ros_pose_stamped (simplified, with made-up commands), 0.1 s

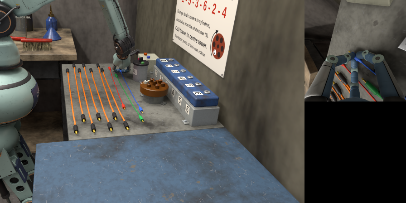R 516 277 15, 10 66 -74, -11 -73 -67, 7, tips 0 -10 145, 12 4 145, -12 4 145. Base. Camera 192 -1217 552, 30 86 -42, 95 -29 8
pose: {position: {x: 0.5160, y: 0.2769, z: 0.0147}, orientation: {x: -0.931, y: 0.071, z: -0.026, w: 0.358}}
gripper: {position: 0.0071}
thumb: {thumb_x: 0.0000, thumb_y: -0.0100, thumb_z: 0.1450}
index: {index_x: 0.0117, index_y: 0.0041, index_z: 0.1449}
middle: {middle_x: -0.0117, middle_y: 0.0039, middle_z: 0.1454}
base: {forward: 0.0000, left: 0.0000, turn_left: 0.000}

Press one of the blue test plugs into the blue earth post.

pose: {position: {x: 0.5160, y: 0.2769, z: 0.0157}, orientation: {x: -0.931, y: 0.071, z: -0.026, w: 0.358}}
gripper: {position: 0.0000}
thumb: {thumb_x: 0.0000, thumb_y: -0.0063, thumb_z: 0.1434}
index: {index_x: 0.0048, index_y: 0.0027, index_z: 0.1423}
middle: {middle_x: -0.0027, middle_y: 0.0019, middle_z: 0.1415}
base: {forward: -0.0001, left: 0.0000, turn_left: 0.000}
